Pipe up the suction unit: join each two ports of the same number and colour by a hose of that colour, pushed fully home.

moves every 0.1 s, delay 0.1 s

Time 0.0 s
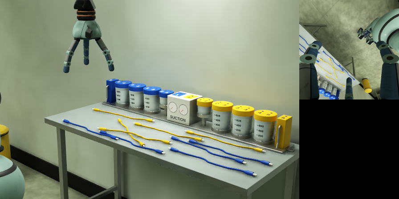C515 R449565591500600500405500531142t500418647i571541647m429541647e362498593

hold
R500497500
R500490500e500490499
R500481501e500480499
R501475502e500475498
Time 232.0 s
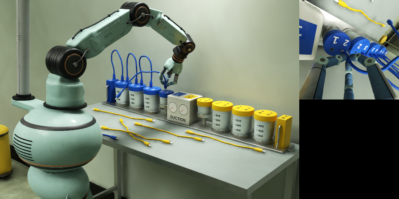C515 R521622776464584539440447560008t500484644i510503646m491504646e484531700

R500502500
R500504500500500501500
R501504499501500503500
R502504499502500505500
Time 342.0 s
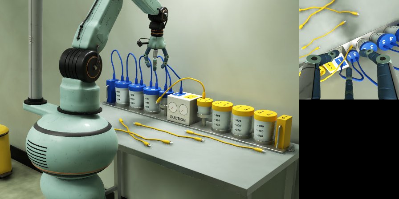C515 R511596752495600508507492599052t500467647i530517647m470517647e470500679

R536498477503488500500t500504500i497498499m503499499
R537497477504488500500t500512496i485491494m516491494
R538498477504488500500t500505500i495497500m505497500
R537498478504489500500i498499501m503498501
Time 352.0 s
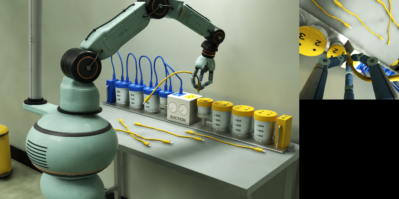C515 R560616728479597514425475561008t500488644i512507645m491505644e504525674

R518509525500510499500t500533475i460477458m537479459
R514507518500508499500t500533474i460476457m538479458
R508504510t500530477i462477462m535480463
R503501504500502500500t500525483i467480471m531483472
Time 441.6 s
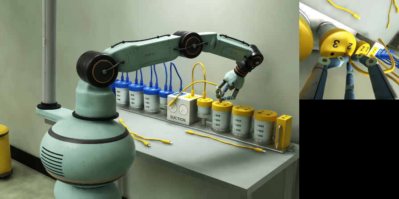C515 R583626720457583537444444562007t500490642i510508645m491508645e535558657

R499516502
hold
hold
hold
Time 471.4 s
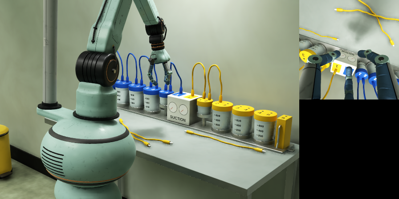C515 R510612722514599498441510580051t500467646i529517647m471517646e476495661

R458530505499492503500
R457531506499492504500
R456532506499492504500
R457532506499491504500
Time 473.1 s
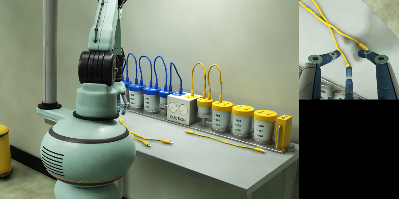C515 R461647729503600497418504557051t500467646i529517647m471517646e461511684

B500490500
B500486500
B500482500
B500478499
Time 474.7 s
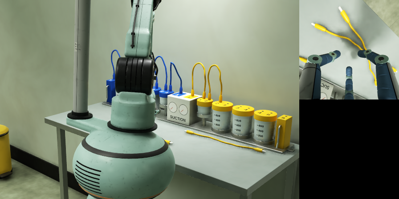C515 R498647697503600497418504558051t500467646i529517647m471517646e499511651

B500467499
B500469499
B500472500
B500475500
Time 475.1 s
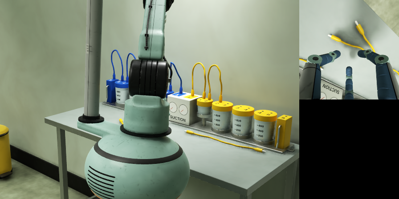C515 R509647688503600497418504558051t500467646i529517647m471517646e509511642

B500478500
B500482500
B501486500
B501490500
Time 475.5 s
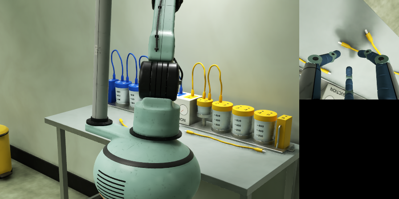C515 R516647682503600497418504558051t500467646i529517647m471517646e515511636

B500494500
hold
hold
hold
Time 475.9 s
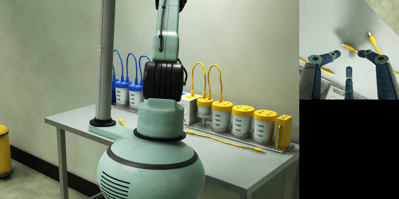C515 R517647680503600497418504558051t500467646i529517647m471517646e517511635

hold
hold
hold
hold
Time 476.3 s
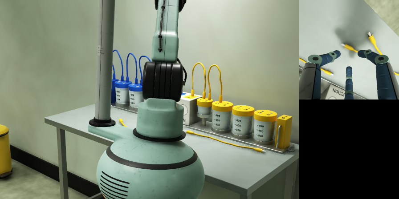C515 R517647680503600497418504558051t500467646i529517647m471517646e517511635

Ri487493500m512493500
hold
hold
hold
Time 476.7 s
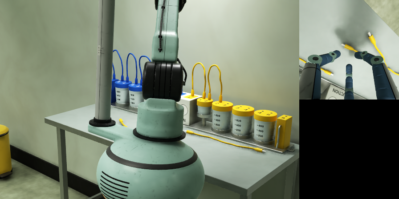C515 R517647680503600497418504558035t500467646i518511647m482511647e517511635

hold
hold
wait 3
R500507499500499500500
R499514499500497500500
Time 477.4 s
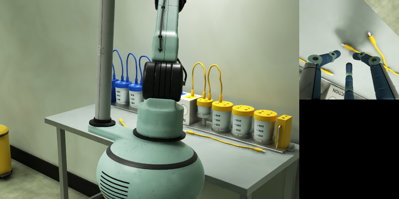C515 R517648680503600497418504557032t500467646i516509647m483510646e517512636

R499520498500496500500
R499523498501496500500
R499525498501497500500
R499523499500497500500
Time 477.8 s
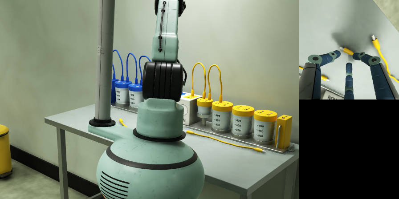C515 R517658680503600498415504553032t500467646i516509647m483510646e517518641

R499519499
R500514499
R500507500
hold
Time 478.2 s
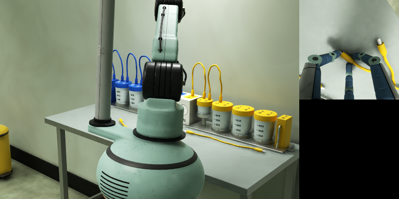C515 R517664679503600497414504551032t500466646i516509647m483510646e517523644

hold
hold
hold
R500501500501500500500i495497500m505497500
hold
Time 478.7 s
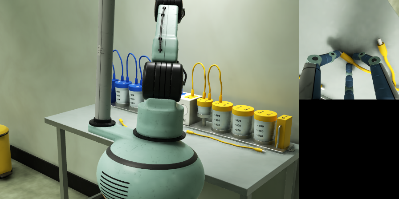C515 R517664679504600498414504551032t500466646i516509647m483510646e516523644

hold
hold
Ri498499499
Ri497498499
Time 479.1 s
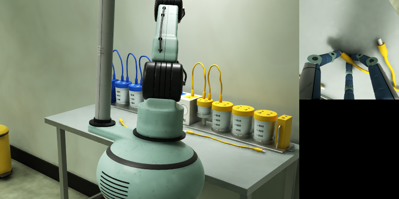C515 R517664679504600498414504551026t500466646i513507647m488507647e516523644

hold
Ri496498499
Rm502499500
hold
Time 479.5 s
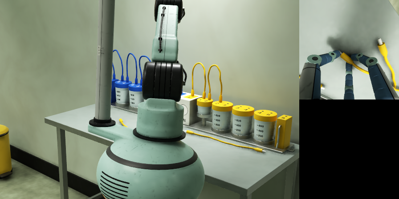C515 R517664679504600498414504551025t500466646i511507647m487507647e516523644

hold
hold
R499501500496500494500
R498500501492500487500
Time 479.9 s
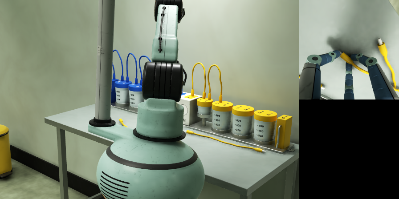C515 R517664679505600497414505551025t500466646i511507647m488507647e515523644

R496499503489500481500i501500500m501500499
R496499503487500477500i502501499m502501498
R497499504485500473500i502501499
R497500504485500473500m502501498
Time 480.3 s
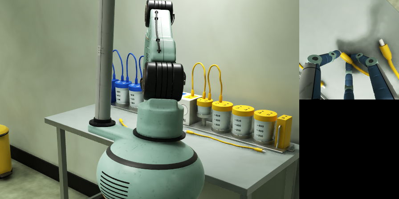C515 R516663680533592480421539547025t500466646i513507647m488507646e502533650

R496500503486500474500i500500499
R496501502488500478500i499499500m500500501
R497502501492499485500
Rm499499501
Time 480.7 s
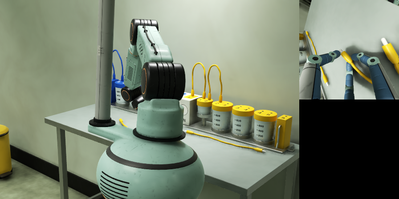C515 R516663680562569463441572536025t500466646i513507646m489508646e491551654

R500500499499500499500
Ri499500500
hold
hold
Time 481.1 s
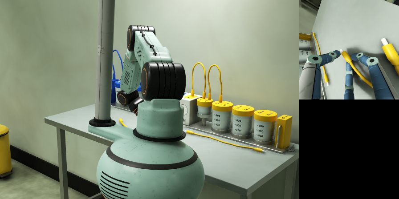C515 R516663680564567462443574534025t500466646i512507646m488507646e491551654

hold
R500499500508503493500t500502500i501501500m498501500
R499498500516506485500t500512500
R498498499520504484500
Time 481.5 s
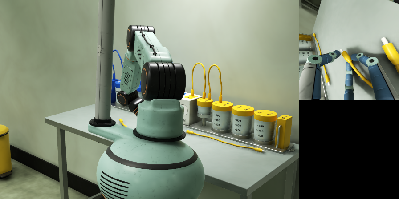C515 R516663680568565465450575542025t500468646i512507646m488507646e489552654

R498498499521501486500t500512500
R499496499521500487500t500502499i497498499m503498499
R499495499520500487500t500508496i487492493m513492493
R499496500512500492500t500517491i476486484m524486484
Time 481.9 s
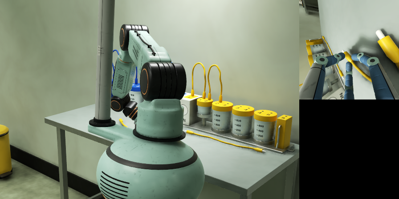C515 R516661680580557482467568566016t500479646i512507646m488507646e482550652

R500499500505500497500t500522487i473484477m527484477
Rt500497504i508506504m492507504
Ri509508505m491508505
R500500500499500500500t500495505i509508505m491508505
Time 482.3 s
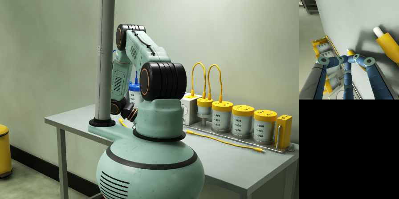C515 R516660680583554487470564571002t500487643i507502643m493502643e482550652

R500499500t500502499i496498498m504498498
R500498500t500501500i502501501m498502501
R500496500
R500493499t500498501m496503502
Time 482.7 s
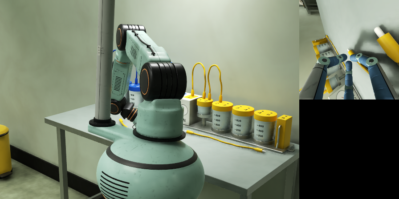C515 R516660680583554486470564571010t500486646i511505645m489506645e482550652

R500491499t500499501i502502501
R500489500
R500488501
R500492500
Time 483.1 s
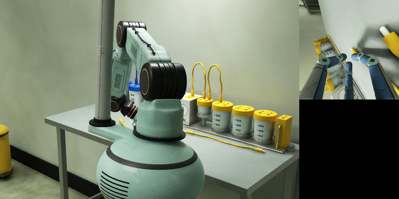C515 R516655680583554486470564571015t500484647i513508647m486508646e482545651

hold
hold
hold
R500497500500498507500t500488500i510506500m490506500
R500494500500497514500t500482500i516509500m485509500
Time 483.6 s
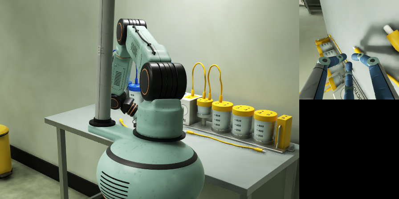C515 R515654680583554486469564570016t500484647i514508647m486508646e483542650

R502492499500496520500i514508500m486508500
R503492499500495524500
R503492499500495525500
R503493499499494526500
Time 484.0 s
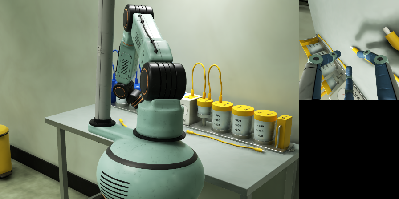C515 R516652680563577492446550568050t500467647i528516647m472516646e494525644

R504495499499494525500
R505496499500495525500
R505496499500495525500
R506495500500495525500
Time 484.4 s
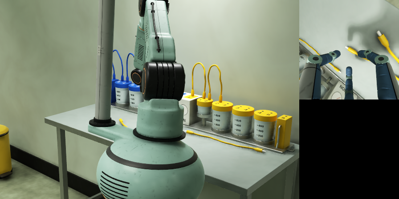C515 R517650680530595496426526562051t500466647i529517647m471517646e508514638

R505496500500496520500
R503498501500496514500
R501499500500498508500
hold
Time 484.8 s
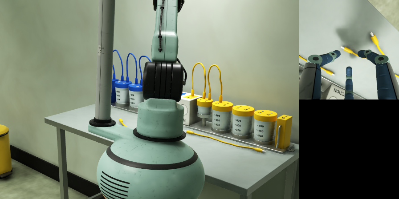C515 R518649680505600498418505557051t500466647i529517647m471517646e516512636

hold
hold
hold
Ri488493500m512493500
hold
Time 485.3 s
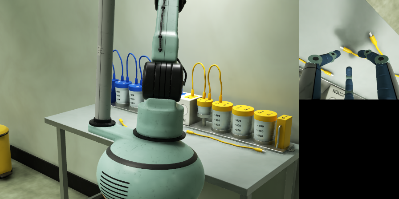C515 R518648680504600498418504558048t500466647i527516647m473516647e516512636

Rm511494500
hold
hold
hold
